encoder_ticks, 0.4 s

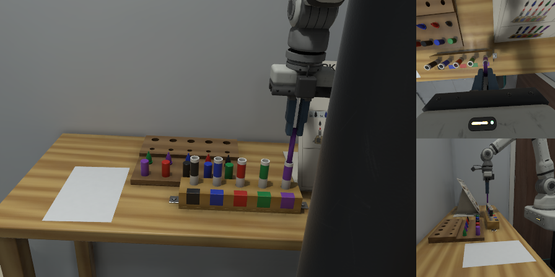R joints -1 10 118 0 53 5, 481 10 175, -1 0 -100, -6 -100 0, 9. Torso joints 417. Base. Camera -177 219 463, 90 -6 -43, -4 -100 4
2033,2163,3387,2048,2647,2102,9,417,0,0,2048

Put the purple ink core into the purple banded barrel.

2033,2190,3411,2048,2594,2102,0,417,0,0,2048
